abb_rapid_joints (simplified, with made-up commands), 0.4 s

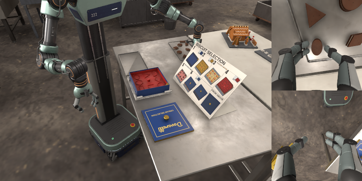R joints -1 27 113 29 -110 -79, 402 -339 154, 0 0 -100, 0 100 0, 50, tips 0 -34 145, 12 33 146, -12 33 146. L joints 1 52 48 60 -66 -77, 321 678 24, 0 0 -100, -75 66 -1, 40, tips 0 29 146, 12 -28 147, -12 -27 146. Torso joints 905. Base. Camera 1084 -559 822, -60 47 -65, 64 77 -4
T_ROB_R: MoveAbsJ [-0.6,26.8,112.6,28.5,-109.5,-79.4], v10, fine, tool0;
T_ROB_R: g_MoveTo 49.5;
T_ROB_R: Set_thumb [0.0,-34.1,145.4];
T_ROB_R: Set_index [11.5,32.5,146.4];
T_ROB_R: Set_middle [-11.5,32.5,146.4];
T_ROB_L: MoveAbsJ [0.8,52.4,47.6,60.2,-66.2,-77.0], v10, fine, tool0;
T_ROB_L: g_MoveTo 39.6;
T_ROB_L: Set_thumb [0.0,29.1,145.6];
T_ROB_L: Set_index [11.5,-27.8,146.5];
T_ROB_L: Set_middle [-11.5,-27.5,146.3];
Set_torso [905.5];
Set_base [0.0,0.0,0.0];

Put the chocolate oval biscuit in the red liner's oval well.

T_ROB_R: MoveAbsJ [-0.6,26.8,112.6,28.5,-109.6,-79.4], v10, fine, tool0;
T_ROB_R: g_MoveTo 49.4;
T_ROB_R: Set_thumb [0.0,-33.8,145.1];
T_ROB_R: Set_index [11.5,32.8,146.4];
T_ROB_R: Set_middle [-11.5,32.8,146.4];
T_ROB_L: MoveAbsJ [1.8,51.7,46.3,59.3,-65.8,-77.6], v20, fine, tool0;
T_ROB_L: Set_thumb [0.0,29.1,145.5];
T_ROB_L: Set_index [11.5,-27.9,146.4];
T_ROB_L: Set_middle [-11.5,-27.6,146.3];
Set_base [-0.1,0.0,0.0];
